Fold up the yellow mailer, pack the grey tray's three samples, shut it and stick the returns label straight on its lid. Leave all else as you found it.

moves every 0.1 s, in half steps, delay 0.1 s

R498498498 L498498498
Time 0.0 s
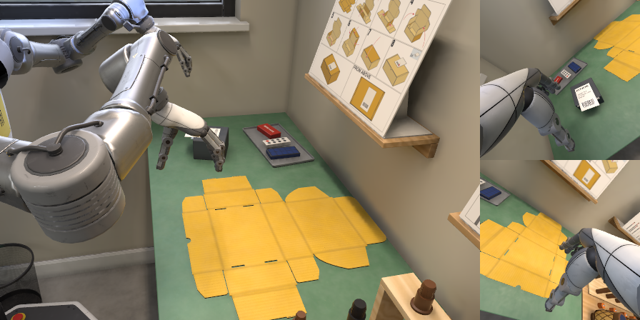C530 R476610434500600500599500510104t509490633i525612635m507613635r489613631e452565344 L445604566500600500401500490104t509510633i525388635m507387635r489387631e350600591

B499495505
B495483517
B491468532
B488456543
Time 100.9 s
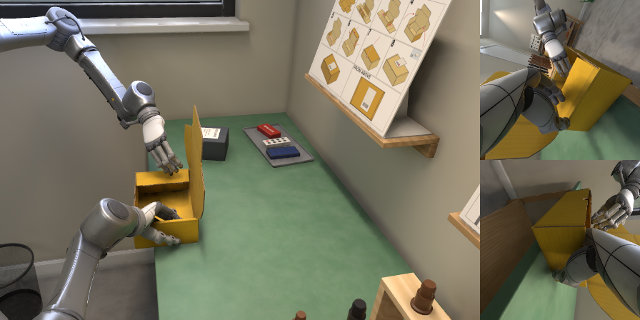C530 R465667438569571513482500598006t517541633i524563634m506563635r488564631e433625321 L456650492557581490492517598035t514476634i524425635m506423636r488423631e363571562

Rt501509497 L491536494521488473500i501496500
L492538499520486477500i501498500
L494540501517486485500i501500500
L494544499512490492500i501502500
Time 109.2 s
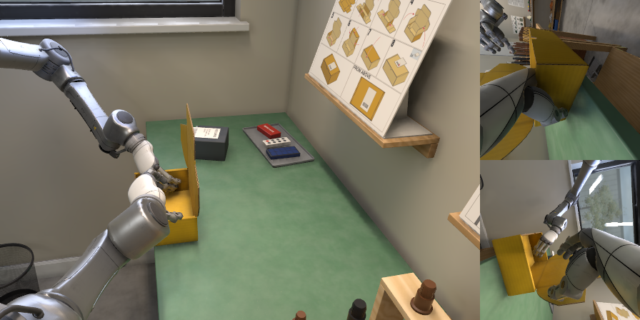C530 R463632426536564568437463568069t512508634i525594635m506593635r489595631e443578297 L454667495571569514480500598004t517457633i524437634m507437635r489437631e352594560

R566496495506468503500 Lt502476489
R578500505502468502500 Lt502476489
R570502516498472502500 Lt502476489
R538504537498482500500 Lt502476489
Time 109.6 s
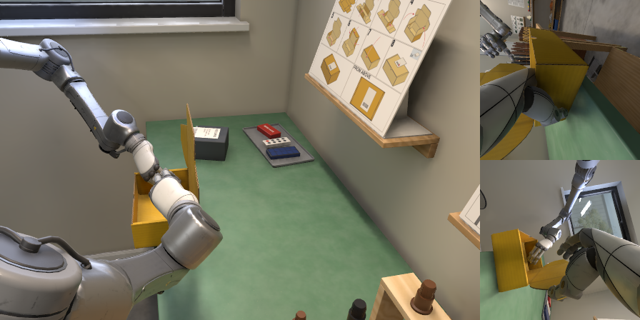C530 R472630425520560577426457552069t512508634i525594635m506593635r489595631e452567307 L454667495571569514480500598004t517457633i524437634m507437635r489437631e352594560

R499504553498496500500 Lt502476489
R465502541498510500500 Lt502476489
R444500519498520500500 Lt502476489
R437500512500530498500 Lt502476489
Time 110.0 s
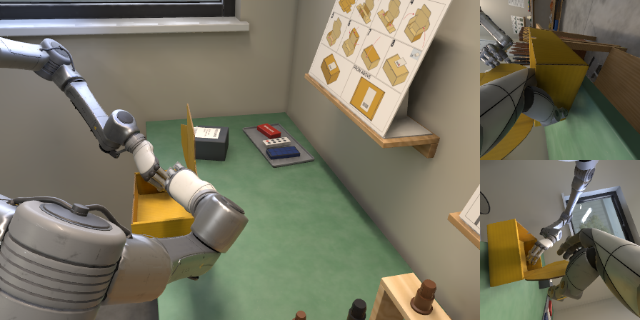C530 R477630433512561578422457545069t512508634i525594635m506593635r489595631e457568316 L454667495571569514481500598004t517457633i524437634m507437635r489436631e352594560

R438500516502536498500 Lt502476489
R442500529500536500500 Lt502476489
R449500540500534500500 Lt502476489
R458500554502530500500t501504500 Lt502476489
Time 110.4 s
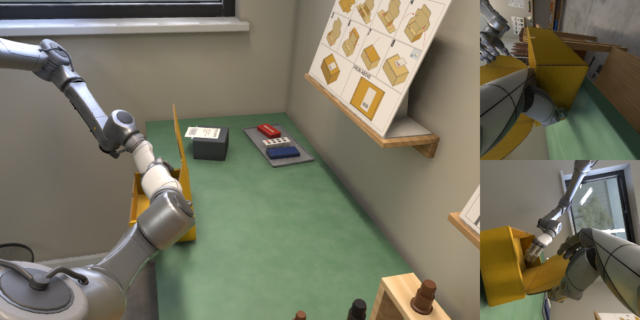C530 R465631437531561573435458563072t511506634i525594635m506593635r489595631e449581306 L454667495571569513481501598004t517457633i524437634m507437635r489436631e352595560

R467500561502522498500t501504501 Lt502475489i499508497
R482498568502512498500 Lt502475489
R495500568t501508501 Lt502475489
R498502548t502513501 Lt502475488
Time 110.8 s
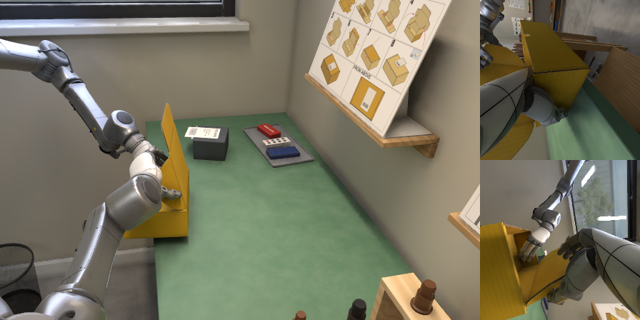C530 R459630449542561567446458573078t510499633i525594635m506593635r489595631e443604312 L454667496572568513481501598004t517458634i523438633m507438635r489437631e351596559

R495504519t503516501 Lt502474488i500507498m500508497
R487504492t502515500 Lt502474488
R473500469t502511500 Lt502474488r500501500
R455500464 Lt502475489i499508497
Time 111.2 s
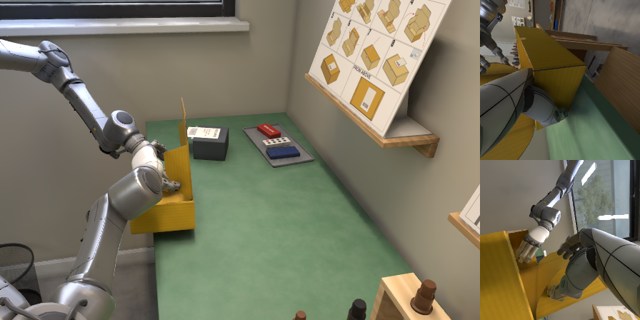C530 R459631454542561567446458573068t512510634i525594635m506593635r489595631e444608316 L454667496572568514481501598004t517458633i524437634m507438635r489439630e351596559

R444500470t501504500 Lt502475489
R460500483t500501500 Lt502475489
R485500493500500500500t500497500 Lt502475488r500502499
Rt499494500 Lt502475489
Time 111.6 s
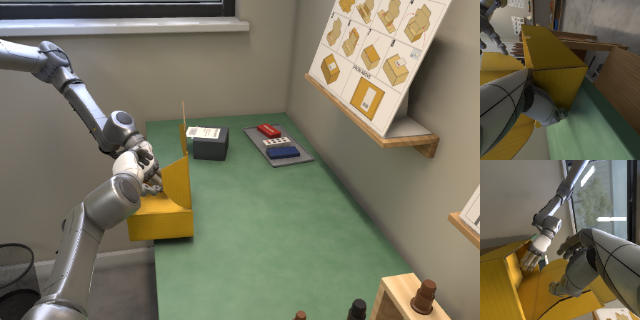C530 R449631448542561567446457573062t513516634i525594635m506593635r489595631e438611310 L454667495572568514481501598004t517458633i524437633m507438635r489438631e351596559

R500500500t499494500 Lt502475489
Rt499495500 Lt502475489
Lt502475489m499509496
Rt501504500i500496500m500497500r500497500 Lt501487495i500504499m499504498r500501500
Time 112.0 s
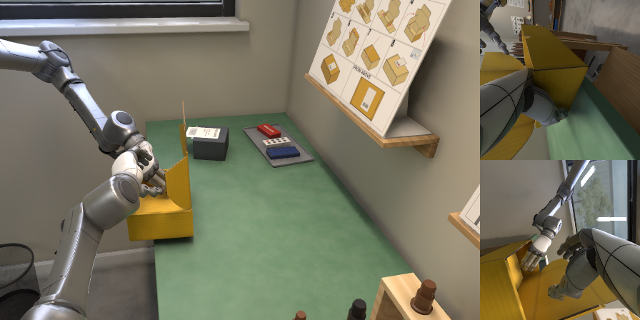C530 R450631449542561567446457573069t512509634i525594635m506593635r489595631e438611310 L454667495572568514481500598004t517458633i524437633m507438635r489438630e351596559

Rt501509500i500492500m500493500r500493500 Lt500499500i500501500m500501500r500501500
Rt502511500i500490500m500490500r500490500 Lt500501500i500499500m501500500r500499500
Rt502511500i500490500m500489500r499489500 Lm501499500
Rt502510500i500490500m500489500r499489500 L498500500500500500500t500499499i500498500m500499500r500499500
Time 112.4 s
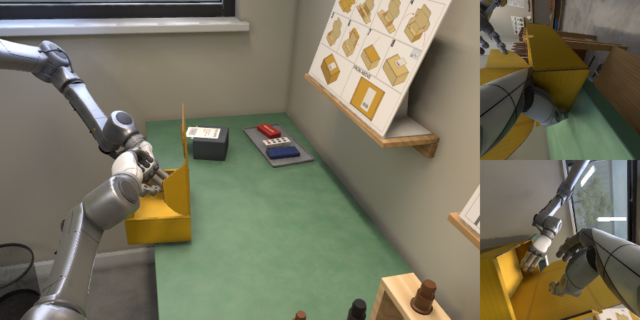C530 R450631449542561567446457573050t513518634i525584635m506585635r489586631e438611310 L454667495572568514481500598008t517461634i524437634m507437636r489437631e351596559

Rt500499500i500499500m500499500r500493500 Lt500499499i500498500m500498500r500499500
Rt500506499i500496500m500498500r500494500 Lt500503499i500495500m500495499r500495500
Rt500499500i500499500m500498500r500499500 Lt498511500i500489501m500491500r500492500
Rt501503500i500495500m500495500r500497500 Lt498515500i501486502m499489500r500487500
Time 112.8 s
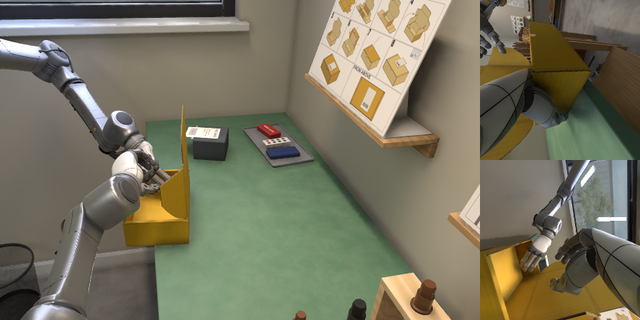C530 R450631449542561567446457573038t514525634i525578635m506579635r489576631e438611310 L454667495572568514480500598014t516463633i524433634m508433635r489433631e351595559

Rt499500500i500499500m500499500 Lt498514500i501485501m499489500r500488500
Rt501512498i499493499m500497499 Lt498511501i501487501m499489500r500489500
Rt500501500i500499500m500498500 Lt499508500i500486500m500491500r500492500
Rt500499500m500499500 Lt499505500i500489500
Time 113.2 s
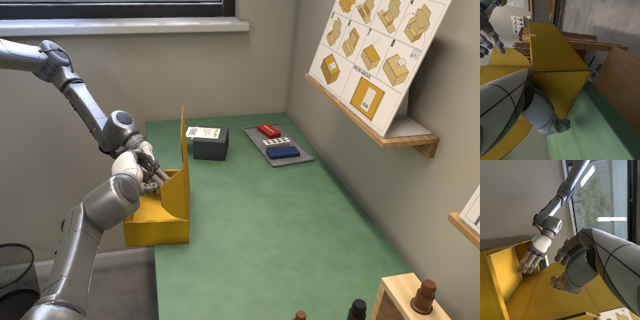C530 R450631449542561567446457573031t515527634i525574635m506575635r489574631e438611310 L454667495572568514480500598044t514478634i525417635m507420635r489419631e351595559

Rt500508498i500495499m500496499 Li501491500
Rt500499501i500500501m500499500
Rt500504500i500497500m500498500 Li501498500
Rt499495502i500503501m500502501 Li501500500
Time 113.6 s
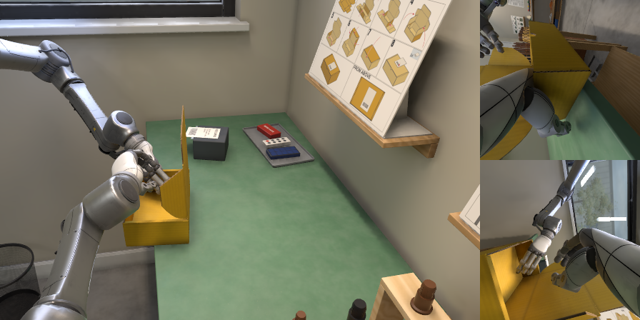C530 R450631449542561567446457573024t515531633i525572635m506572635r489574631e438611310 L454667495572568514480500598057t513483634i525405635m507415635r489415631e351595559

Ri500502500 Li500501500
R499500496493502505500t499497500 Li500502500
R498504489482508511500
R499508484473512516500 Li501503500
R499508482470512519500
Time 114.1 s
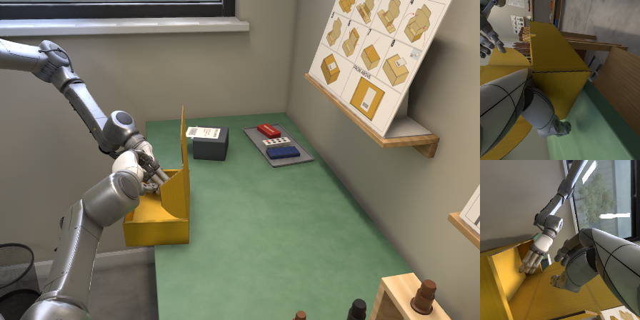C530 R450632447541566562449460576029t515528634i525574636m506574635r489574631e440609311 L454667495572568514480500598057t513484634i525406635m507415635r489415631e351596559

R501508482470512519500 Li501503500
R501508482470512519500 Li500503500
R501508482468512519500 Li500504500
R501508484468512519500
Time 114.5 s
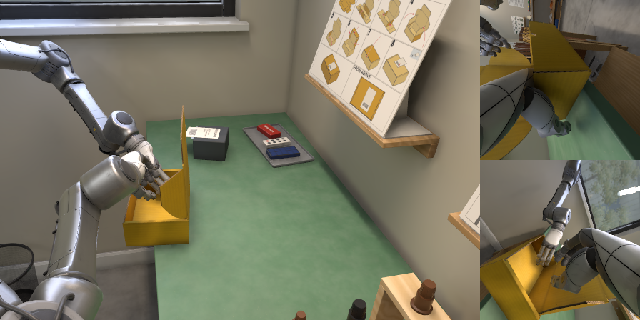C530 R450635443536583543462471588030t515528634i525574636m506574636r489574631e447599313 L454667495572568514480501598056t513484634i525407635m507415635r489415631e351596559

R501508484468512519500
R501510482470512519500
R503510482470512519500
R503510482470512519500
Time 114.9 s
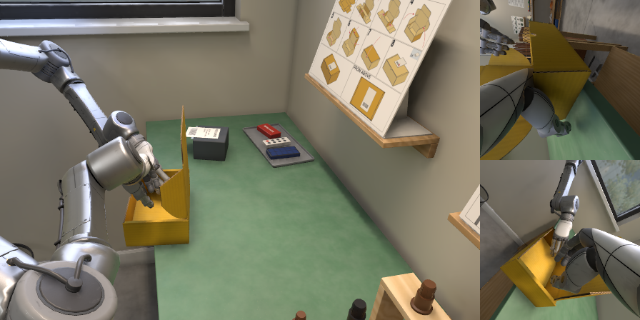C530 R450637439526594521473487595030t515528634i525574636m506574636r489574631e454589318 L454667495572568514480501598055t513484634i525409635m507415635r489415631e351596559

R500506488475510514500
R499502494
hold
R498498498500500502500
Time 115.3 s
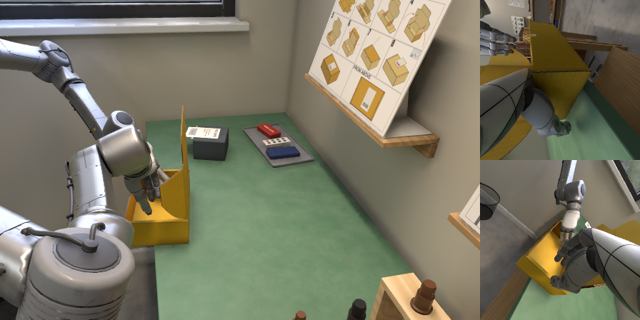C530 R450639436517598503480500598030t515528634i525574636m506574636r489574631e458582322 L454667495572568514480501598055t513484634i525410635m507415635r489415631e351596559

hold
R498498500500500500500
R489512502500506498500
R472536507500516500500
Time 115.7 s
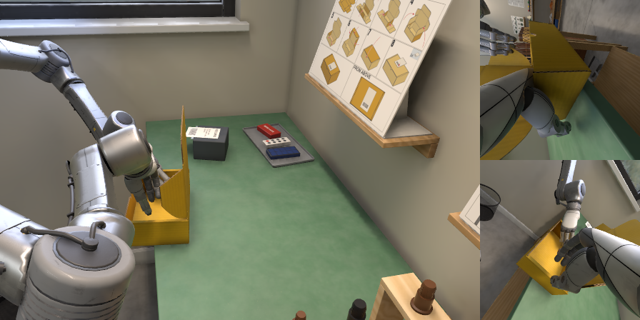C530 R450639435517599503480500598030t515528634i525574636m506574636r489574631e458582323 L454667495572568514480501598055t513484634i525410635m507415635r489415631e351596559

R468552509500518500500
R483558507500512500500
R498558502
R506558499
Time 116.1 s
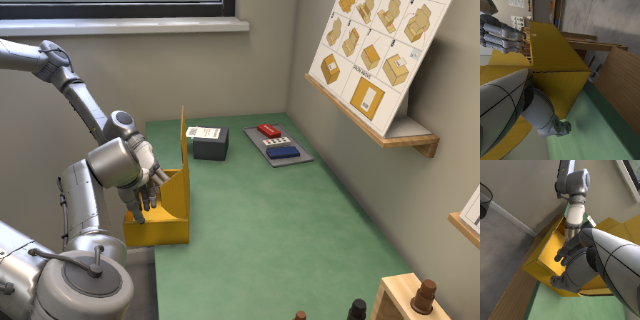C530 R446649437517599501490501600030t515528634i525574636m506574636r489574631e455595325 L454667495572568514480500598055t513484634i525410635m507415635r489415631e351596559

R504544499 Li501500500
R500522498
hold
hold
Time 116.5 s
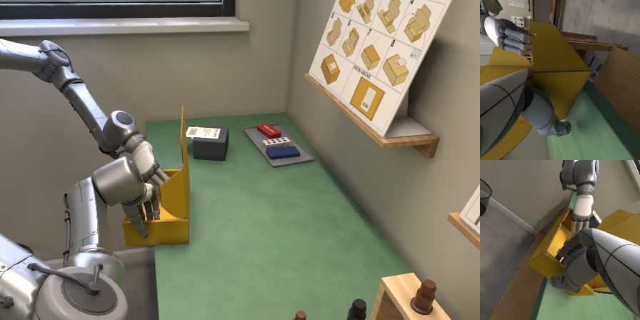C530 R447658437517599501490501600030t515528634i525574636m506574636r489574631e452601325 L454667495572568514480500598055t513484634i525410635m507415635r489415631e351596559

L500500498
Rt500503500i500496500m500496500r500496500 Li500499501
Rt501504500i500494500m500495500r500495500
Rt501504501i500494500m500494500r500495500
Rt501504501i500494500m500494500r500495500
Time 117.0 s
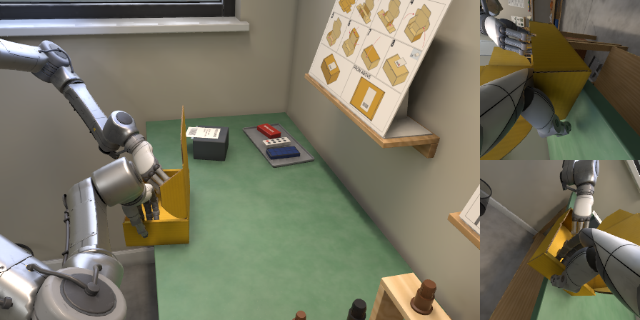C530 R447658437517599501490500600026t515529634i525572636m506572636r489572631e452601325 L454667495572568514480501598055t513484634i525410636m507415635r489415631e351596559

Rt501504500i500494500m500494500r500495500
Rt501506500i500494500m500494500r500495500
Rt501506500i500494500m500494500r500495500 Li501498499
Rt501505500i500494500m500494500r500495500
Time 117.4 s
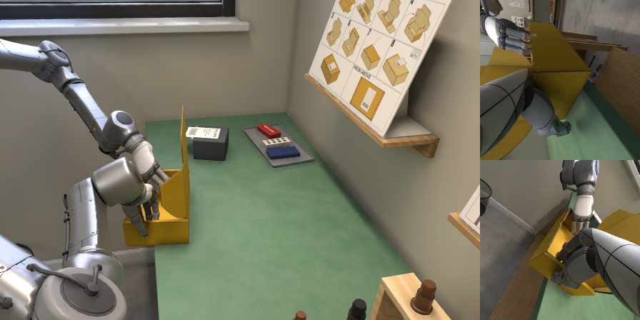C530 R447658437517599501490500600011t516536635i525563636m506563636r489564631e452601325 L454667495572568514481501598055t513484634i524410636m507415635r489415631e351596559

Rt500502499i500498499m500499499r500494500
Rt501512496i499493497m500497498r500494500
Rt502523491i498488494m500494496r500496499
Rt503530487i497484493m500492496r500494498
